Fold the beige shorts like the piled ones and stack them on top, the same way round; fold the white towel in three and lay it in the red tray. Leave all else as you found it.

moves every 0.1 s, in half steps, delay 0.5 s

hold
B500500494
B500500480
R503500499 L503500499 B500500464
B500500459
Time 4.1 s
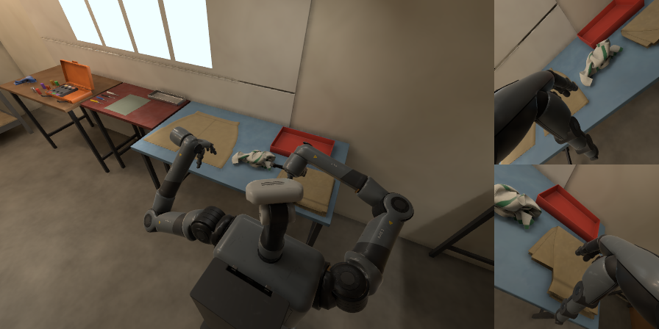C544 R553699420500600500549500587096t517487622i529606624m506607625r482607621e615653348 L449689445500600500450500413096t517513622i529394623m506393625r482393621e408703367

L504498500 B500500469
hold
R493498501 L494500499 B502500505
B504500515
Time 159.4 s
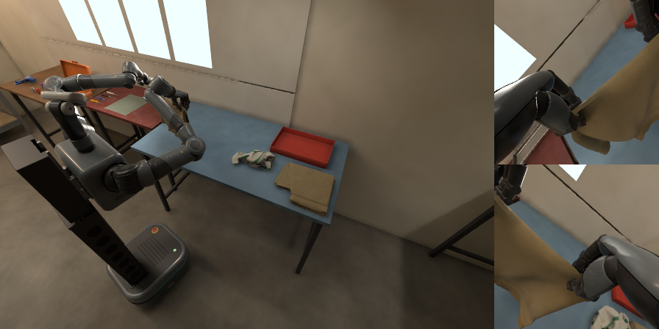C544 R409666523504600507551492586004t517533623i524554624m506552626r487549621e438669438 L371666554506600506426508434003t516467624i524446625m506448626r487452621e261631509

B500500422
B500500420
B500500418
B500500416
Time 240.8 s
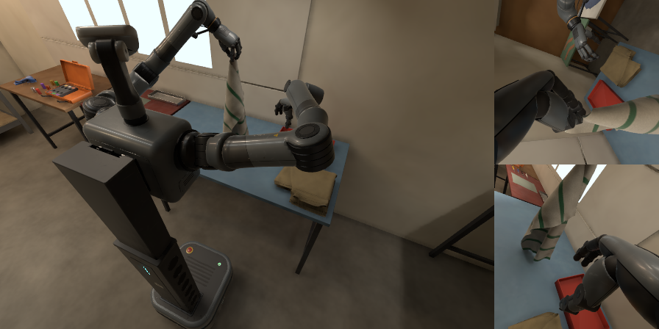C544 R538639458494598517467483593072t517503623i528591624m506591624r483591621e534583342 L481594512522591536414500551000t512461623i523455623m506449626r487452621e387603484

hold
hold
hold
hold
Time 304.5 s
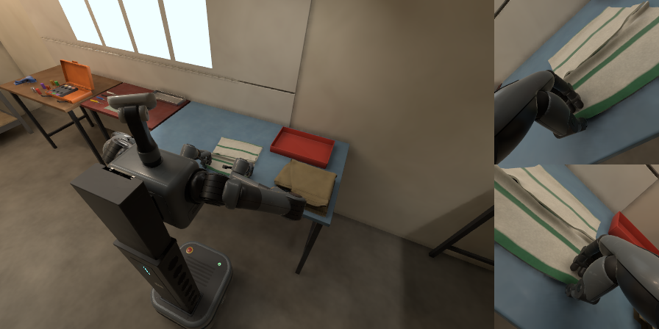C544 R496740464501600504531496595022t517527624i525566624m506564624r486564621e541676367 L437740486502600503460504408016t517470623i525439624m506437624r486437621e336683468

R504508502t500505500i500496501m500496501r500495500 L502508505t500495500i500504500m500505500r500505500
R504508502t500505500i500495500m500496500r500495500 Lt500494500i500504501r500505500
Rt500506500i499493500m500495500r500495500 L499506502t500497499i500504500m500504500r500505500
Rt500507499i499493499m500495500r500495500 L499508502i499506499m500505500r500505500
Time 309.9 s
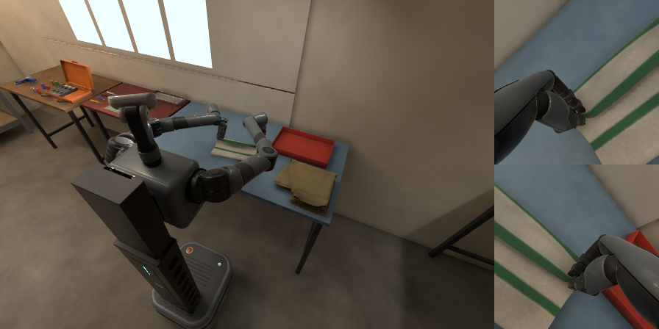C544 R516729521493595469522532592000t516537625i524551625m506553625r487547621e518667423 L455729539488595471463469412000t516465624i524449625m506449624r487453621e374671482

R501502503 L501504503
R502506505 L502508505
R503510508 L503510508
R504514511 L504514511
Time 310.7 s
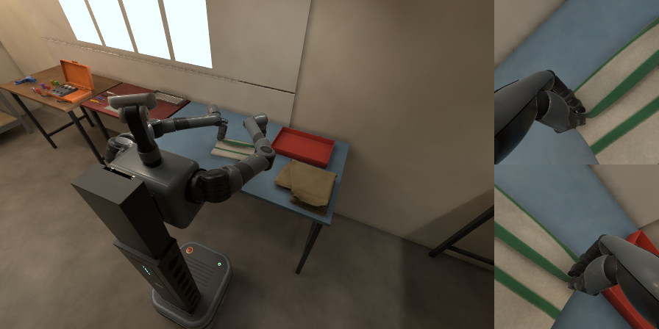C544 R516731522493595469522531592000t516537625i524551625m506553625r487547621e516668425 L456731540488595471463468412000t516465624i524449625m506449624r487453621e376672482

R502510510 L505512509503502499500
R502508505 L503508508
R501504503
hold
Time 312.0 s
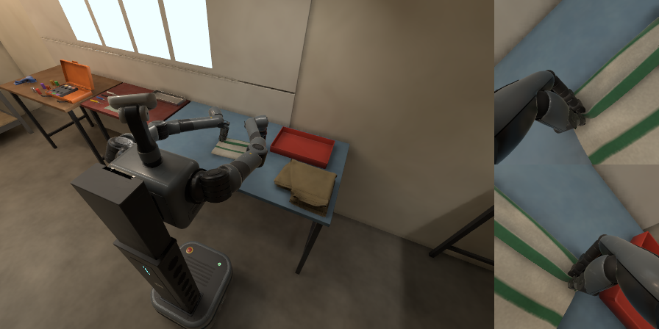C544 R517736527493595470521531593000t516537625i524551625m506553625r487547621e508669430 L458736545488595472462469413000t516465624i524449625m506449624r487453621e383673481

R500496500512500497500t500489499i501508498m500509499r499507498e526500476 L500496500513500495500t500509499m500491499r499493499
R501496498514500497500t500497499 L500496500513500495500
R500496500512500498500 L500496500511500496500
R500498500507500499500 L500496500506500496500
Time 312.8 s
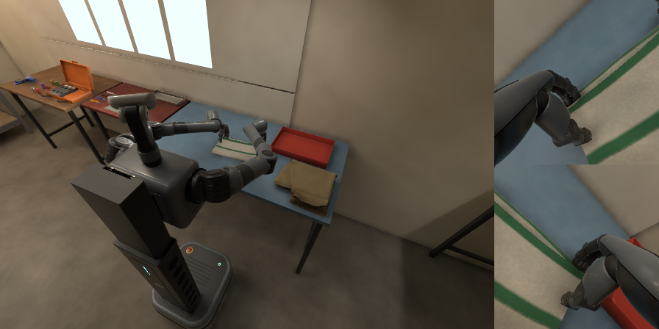C544 R518735528497599487522514597057t517509623i527582625m506582625r484582621e519672421 L458735546494599487462486409058t517491623i527417625m506416624r484418621e373675481

R498498504t500505500i500497500m500497499r500497500 L503500503t500496500i500503500m500503500r500503500
R497496507i500498500m500499499r500495500 L507498509499500502500i500502500m500501500r500505500
R498496514497500501500t500514499i499493500m500496499 L511498516497502501500t501486499i499507500m500503500
R498498519495502502500t500501500i500499500m500500501 L514498519497502501500t500497500i500503500m500503500r500502500
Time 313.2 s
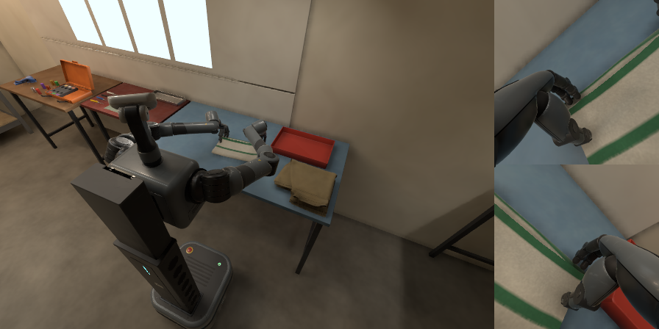C544 R518735528498599490522511597057t517510623i527583625m506584625r484583621e520672420 L458735546496599490461489408058t517491623i527416625m506416624r484417621e372675481

R498498521495502502500t500509499i500494500m500497500 L517498521497502503500t501491499i500506499m500504499r500504500
R498498519496500500500t500496500i500500501 L515500520495502502500t500504500i500499500m500502500r500500499
R501506513496500500500t500497501i500500501m500498500 L513506516495502502500i500499500r500499500
R499514508496500500500i500502500 L509514510497502503500r500498500
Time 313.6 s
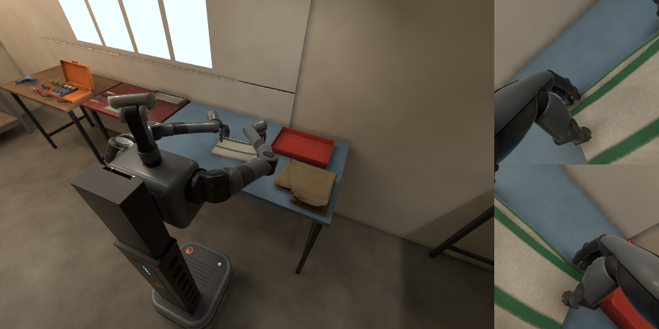C544 R517734529498599489522511597052t517514623i527581625m506582624r484580621e519672421 L459735547495599489461488409053t517487623i527418625m506418625r484420621e374675481

R498516504 L505516504
R499512502498500499500t500499500 L501514503
L499506502500500500500
hold
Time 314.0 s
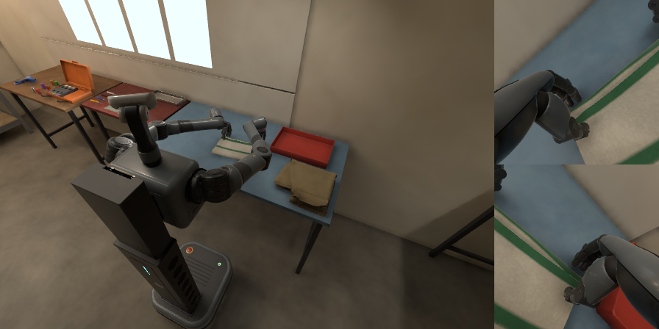C544 R517734533496599485523515596043t517519623i526577625m506579624r485579621e513670427 L462735552494599486460484410043t517481623i526423624m506421624r485423621e382674481

hold
L501500498
hold
R500504500 L498504499
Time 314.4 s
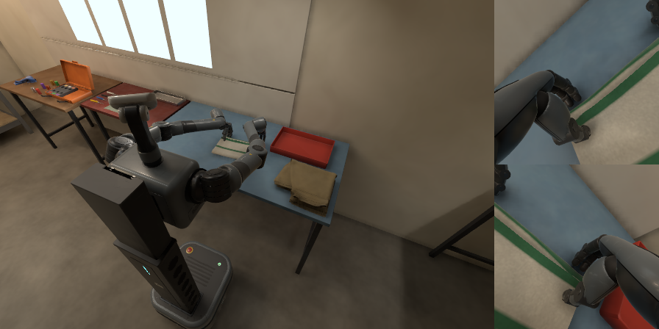C544 R517738534496598483523517596048t517515624i526579625m506579625r485579621e508671430 L463738553493599485459483410047t517485623i526421625m506421624r485421621e387674480

R501506498 L498506499
R499506497 L500506500
R501506498 L501508498
R500506500 L499508497
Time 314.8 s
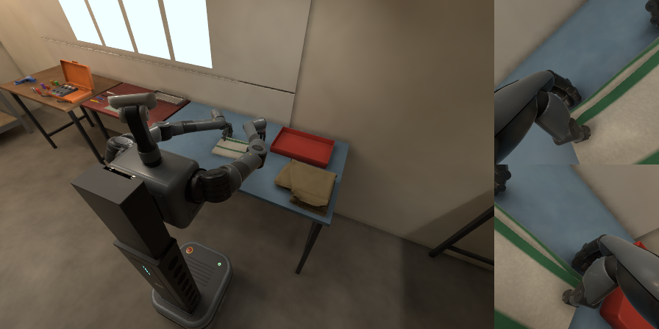C544 R517737534496598483523517596048t517515624i526579625m506579625r485579621e507671430 L463738553493599485459483410047t517485623i526421625m506421624r485421621e388674479

R498508499 L499510497
R500508500 Lt500500501
R501510498
hold
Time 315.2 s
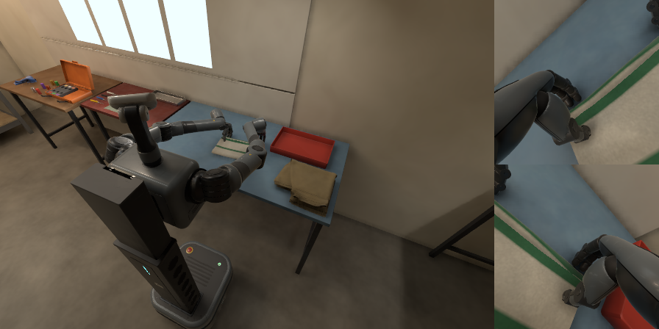C544 R517739533496598483523517596048t517515624i526579625m506579625r485579621e507671430 L463738553493599485459483410047t517485623i526422624m506421624r485421621e388674479

R501510498 Lt499500500i500500501
L499510497
hold
hold
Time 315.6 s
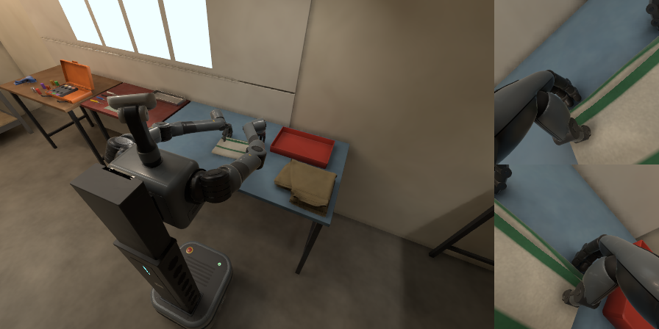C544 R517739533496599484523517596048t517515624i526579625m506579625r485579621e507672430 L463739553493599485459484410047t517485624i526422624m506421624r485421621e388674479

Rt500503500i500497500m500497500r500498500 Lt500497500i500503500m500503500r500503500
R500510496500500500500t500505500i500495500m500495500r500496500 L499512497499500502500t500495500i499506500m500505500r500505500
R501510494502500501500m500495500r500495500 L498510495500500500500r500505500
R499510493t500505500i500495500m500495500r500495500 L497510492500500500500t500495500i499506500m500505500r500505500
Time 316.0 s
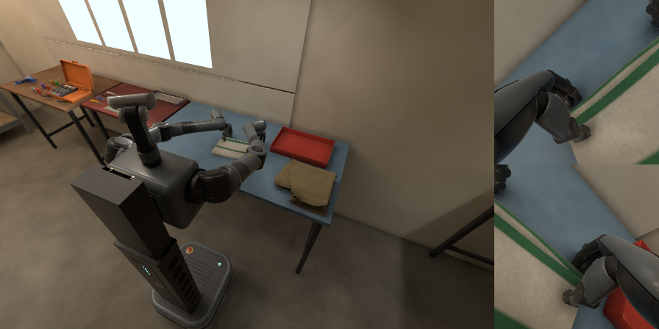C544 R517739533496599484523516596048t517515624i526579625m506579625r485579621e507672429 L463738553493599486459484410047t517485624i526422625m506421624r485421621e387675479

R499508493t500505500i500495500m500495500r500496500 L496508494t501495500i499506500m500505500r500505500
R501508494496500500500i500495500m500495500r500496500 L495508496497500503500t501495500i499506500m500505500r500506500
R501508494494500499500t500505500i500495500m500495500r500496500 L496508494494500504500t501495500i499506500m500505500r500506500
R500508496493500501500t500505500i500495500m500495500r500496500 L498508495492500503500t500495500i499506500m500505500r500506500
R500508496493500501500t500505500i500495500m500495500r500496500 L498508495t500495500i499507500m500505500r501506500
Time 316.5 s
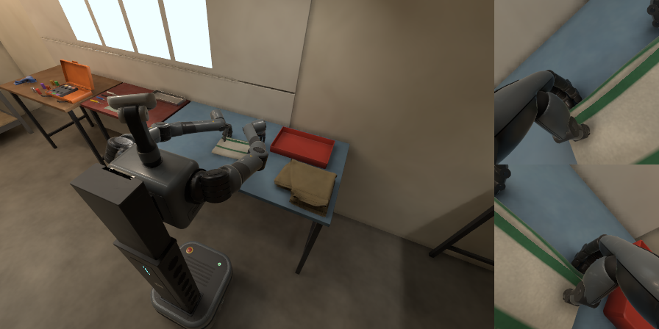C544 R517740533496599486523515596042t517517624i526575625m506575625r485575621e509673428 L463739552494599486459485410040t516482624i526425625m506426624r485425621e386675479

R501508494493500501500t500505500i500495500m500495500r500496500 L497508497494500504500t500495500i499507500m500505500r501506500
R501508494493500501500t500506500i500495500m500495500r500496500 L495508496494500504500t501495500i499507500m500505500r501506500
R501508494493500501500t500505500i500495500m500494500r500496500 L495508496494500504500t500494500i499507500m500505500r501506500
R499508493493500501500t500506500i500495500m500494500r500496500 L496508494494500504500t500493500i499508499m500505500r501506500
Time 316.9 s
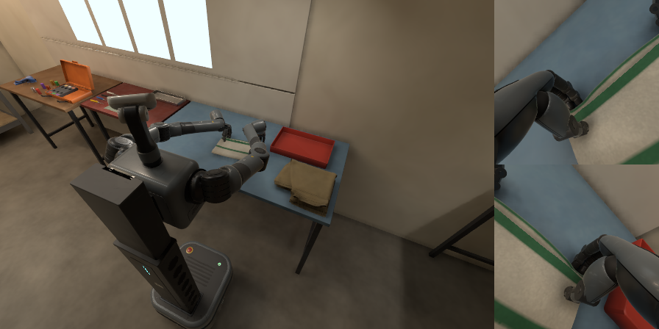C544 R516740532496599484523517596032t517522624i526570625m506569625r485570621e510673427 L462739551493599485459483410029t517477624i525432625m506431625r486432621e385675480

R501508494493502501500t500507500i500495500m500494500r500496500 L496508494494500504500t500492499i499509499m500506500r501506500
R501508494493500501500t500507499i499494500m500493499r500496500 L495508496494500504500t501497499i499509499m500506500r501506499
R501508494493500501500i499494500m500493499r500496500 L495506496492500503500i500503499m500506500r501506499
R501508494t500503499i499493500m500492499r500496500 L495508496i500502498m500507499r501506499
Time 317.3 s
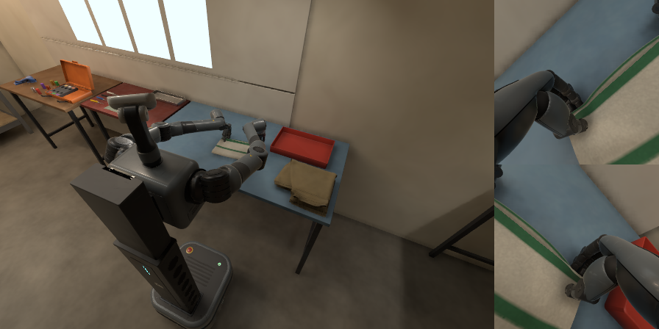C544 R516740531495598480522521595022t517526624i525565625m506564625r486565621e508672429 L462739550491598481460479411019t517473624i525439625m506437625r486439621e387675479

R501508494496500500500i499493499m500498499r500496500 Lm500507499r500505500
Ri499492499r500496500 Lt500496499i500500499m500507499
Ri499492498r500496500 Lt500495499i500502499m500504499
Rt501506499m500497499r500495500 L498508499t501484496i499509497m500503497
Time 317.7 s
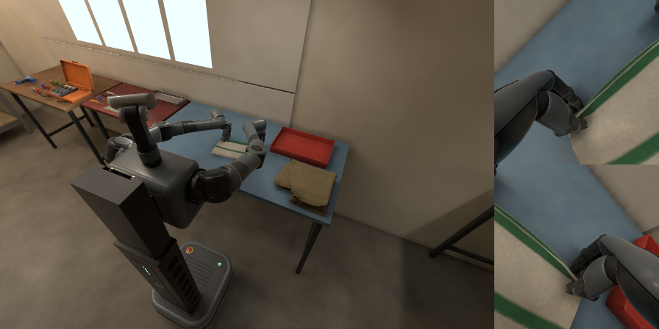C544 R516740530494597475522525594014t517529625i525560625m506559626r486561621e506671430 L461739549489597477460475412012t516471625i524444626m506442625r487446621e388674479

R503508497t502517496i499492497m500494498r501493500 Lt502473492i499515495m500506496
R503510497t503528491i499487494m500491496 L496508498t504465487i498518492m500509495
Rt504536486i499482491m500489495 Lt504467487
Lt504468487i499517493
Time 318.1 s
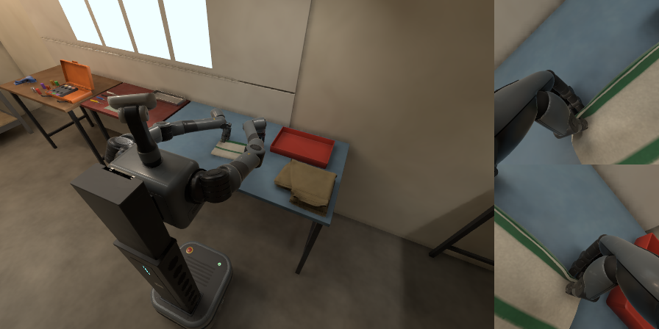C544 R515740529493596473522528593012t516528625i524555626m506557626r487556621e505671431 L461739548489596475460473412010t517473624i524445625m506448626r487452621e389674479

R503510499 Lm500510496
Ri498481492 Lt504468487m500510495
R503512497 Lt504467486i499518492m500511495
Rt504532486m500490495 L495512502497500501500m500511495
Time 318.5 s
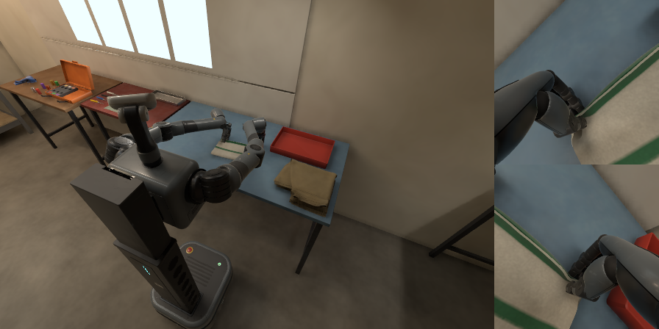C544 R515740529493596473522528593007t516530624i524553625m506555625r487550621e505671431 L461739548489596475460473412004t516469624i524449624m506448625r487452621e389674479

Ri498481491m500489495
Lt505466486
R503510497 L496510500i499518492
R503502497i498481491 L496502500m500511495
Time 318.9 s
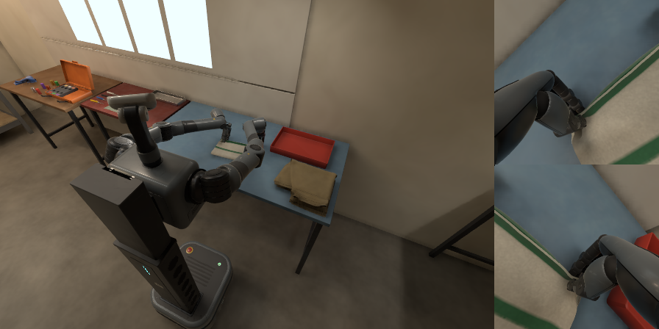C544 R515740529493596473522528593004t516533624i524553625m506554625r487548621e505671431 L461739548489596475460473412003t516469624i524450625m506449625r487452621e389674479

R503494497500500500500 L496494500502500501500t505465486
R502480494501500498500 L496482498m500511495
R499468491 L495470496502502501500t505464485i499518491m500511494
R499460491503500499500 L495462491
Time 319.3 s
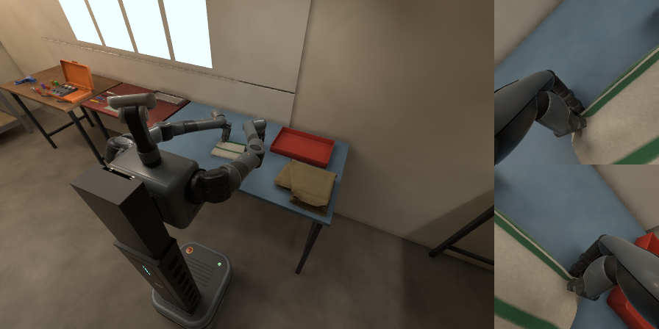C544 R515740529493596473522528593004t516533624i524552625m506554625r487548621e505671431 L461739548489596474460472413003t516469624i524451625m506449625r487452621e390674479

R498460490 L495460491503502499500
R498460490503500499500 L497462492503500499500
R497462488503500499500 L496464489503500499500
R496464485504500500500 L496464485505500498500
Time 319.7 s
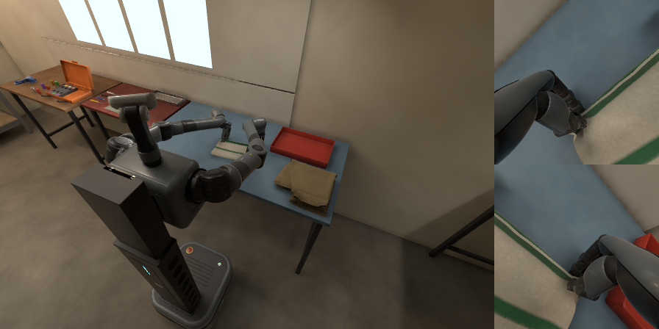C544 R515738528493596473522528593003t516533624i524551625m506553625r487548621e508671429 L461737547489596475460473412002t516470624i524452624m506450625r487452621e387673480

R495464482505500498500 L495464482505500498500
R493464480505500498500 L493464482505500498500
R494466478504500500500 L493464480503500497500e467484505
R494466478504500500500e528486475 L492466479503500497500e470486504
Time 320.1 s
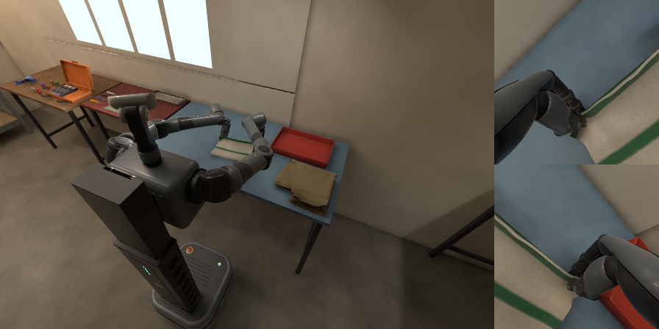C544 R514729527494597475523526594003t516533624i524551625m506553625r487548621e515668426 L461729546489597477459474412002t516469624i524451625m506450625r487452621e382671481

R492468479504500500500e526484476 L492464479505502498500
R492468479504500500500 L492466479505502498500
R492466477504500500500 L492466479503500497500
R494466478504500500500 L492466479503500497500
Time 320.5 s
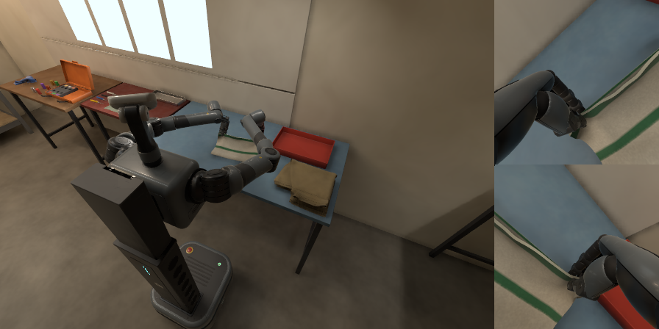C544 R513721523496598479523521595003t516533624i524551625m506554625r487548621e522667420 L459721542490598481459479411002t516469624i524450625m506450625r487452621e375670483

R494468478504500500500 L492466479505500498500
R492468479505500498500 L492466479504500500500
R492466479505498498500 L492468479505500498500m500512494
R492466477506500501500 L492466479505500498500
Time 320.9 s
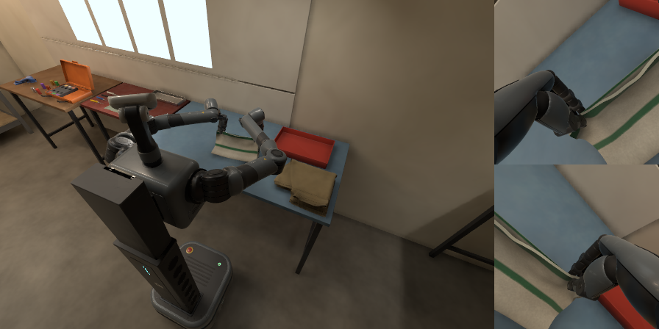C544 R512714519496599483523517596003t516534624i524551625m506554625r487548621e527664415 L458713538492599485458483411002t516469624i524450625m506450625r487452621e368668483

R492466477504500500500 L492466479505500498500
R492468477505500498500 L492466477505500498500
R492468477505500498500 L492470477503500497500
R495476481504500500500 L493474482503500497500
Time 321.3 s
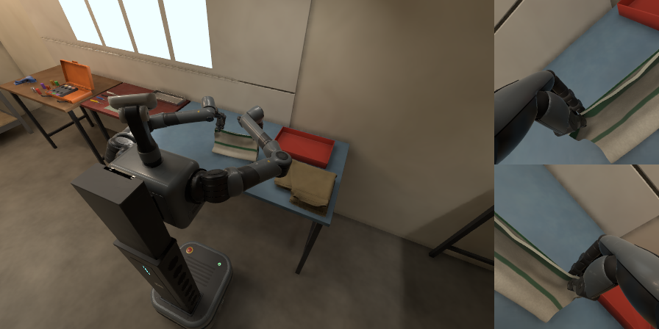C544 R510706514498599488524513596003t516534624i524551625m506554625r487548621e531663410 L456706533494599489458487410002t516469624i524450625m506450626r487452621e363666483

R495482487 L495482487e489488500
L496492494
hold
R500500500 L500500500
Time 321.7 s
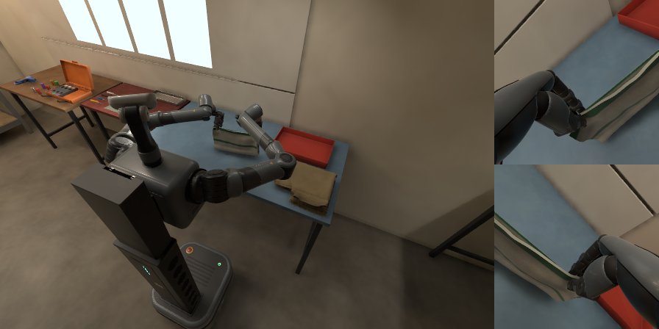C544 R508699509499600492523508597002t516534623i524551625m506554625r487548621e535661405 L454699528496600493458492410002t516469624i524450625m506450626r487452621e359665483

hold
hold
hold
hold
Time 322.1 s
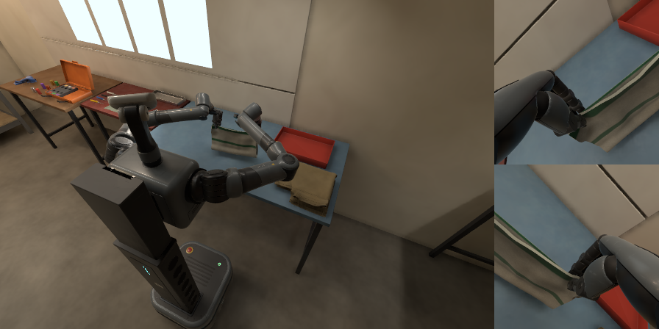C544 R507695506499600495524505597002t516534623i524551625m506554625r487548621e536659402 L453695525497600495458494409002t516469624i524450625m506450626r487452621e357663483

hold
hold
hold
hold
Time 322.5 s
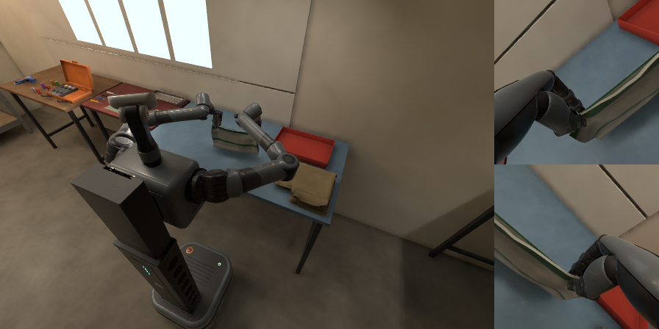C544 R507695506499600494524506597002t516534623i524551625m506554625r487548621e536659402 L453695525497600495458494409002t516469624i524450625m506450626r487452621e357663483

hold
R498490499 L498490499
R498480499503498499500 L497478497503500499500
R497466497 L496466494
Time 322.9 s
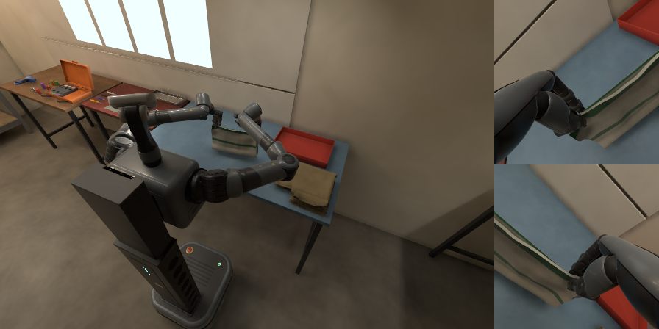C544 R507695506499600494524506597002t516534623i524551625m506554625r487548621e536659402 L453695525497600495458494410002t516469624i524450625m506450626r487452621e357663483

R496460494503498499500 L495460491503500499500
R493456495503498499500 L493456491503498499500
R493456495503498499500 L493456491503498499500
R495454496503498499500 L494456493
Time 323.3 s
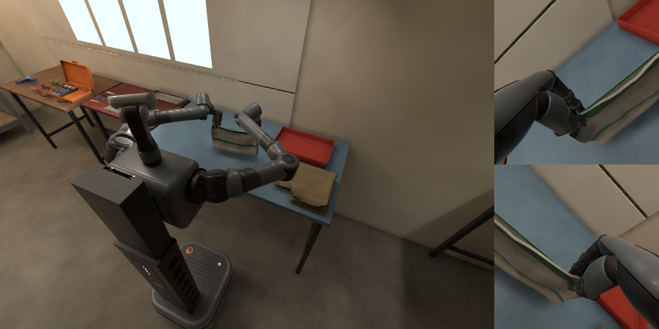C544 R507694506499600494524506597002t516534623i524551625m506554625r487548621e536659402 L453694525497600495458494410002t516469624i524450625m506450626r487452621e357663483

R495456496502498501500e502474501 L494456493503500499500
R495456496502496501500e503476499 L495456491503498499500e496480500
R495458496503496499500 L495456491503498497500e497480501
R495464496 L496464494e496482500
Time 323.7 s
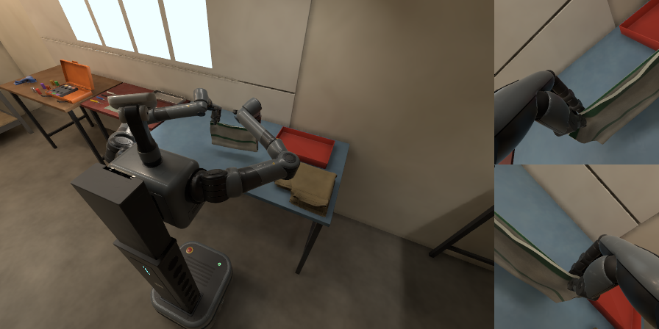C544 R506686506500600497522503597002t516534623i524551625m506554625r487548621e537656402 L452686524498600497458497409002t516469624i524450625m506450626r487452621e356660483

R495476496 L496478494
R498486499502500501500 L498488499
L500496500
hold
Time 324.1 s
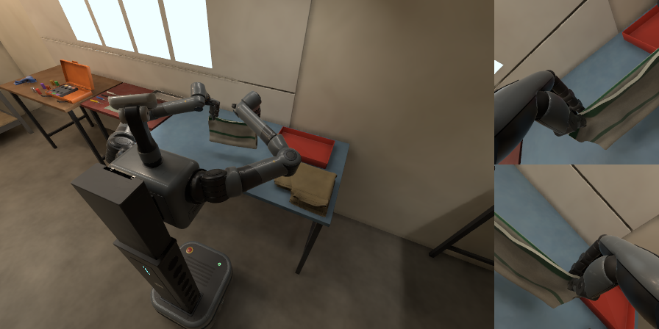C544 R505677505500600498520502598002t516534623i524551625m506554625r487548621e537652402 L451676522499600499459499409002t516468624i524450625m506450626r487452621e355656483

hold
hold
B500500497
B501500490
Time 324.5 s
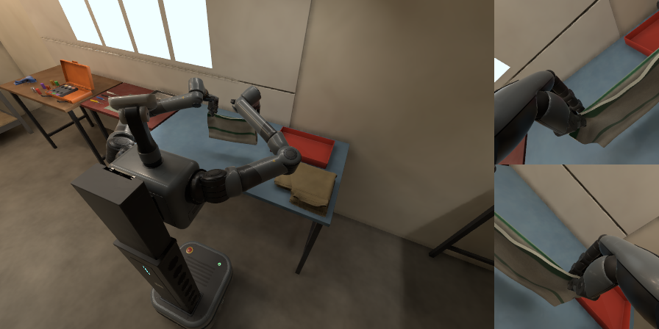C544 R504671504500600500520500598002t516534623i524551625m506554625r487548621e537650402 L450671521500600500460500409002t516468624i524450625m506450626r487452621e355653484

B502500480
L503500499 B503500470
R505500498 B503500461
B504500454
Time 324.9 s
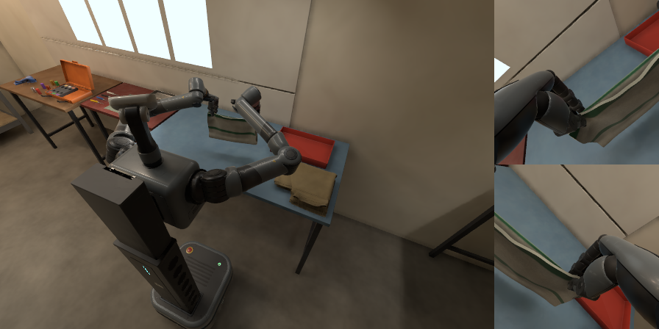C544 R504671504500600500520500598002t516534623i524551625m506554625r487548621e537650402 L451671521500600500460500409002t516468624i524450625m506450626r487452621e355653484

L503498497 B505500448
B505500443
B506500437
R501500498 B506500431
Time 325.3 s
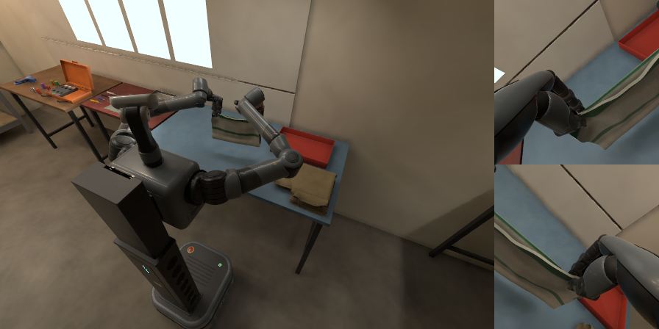C544 R511671500500600500525500597002t516534623i524551625m506554625r487548621e539650396 L458671520500600500455500411002t516468624i524450625m506450626r487452621e361653487

B507499426
R502498496 B507499422
B507499420
L501500498 B507499419
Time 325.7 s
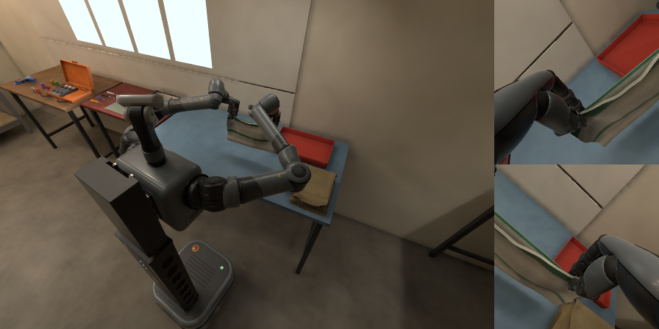C544 R531671485500600500539500592002t516534623i524551625m506554625r487548621e542650378 L482671512500600500442500419002t517468624i524450625m506450626r487452621e381653495

B507499419
R498500499t506531487 B508499419
L498498499 B508499420
B507499422
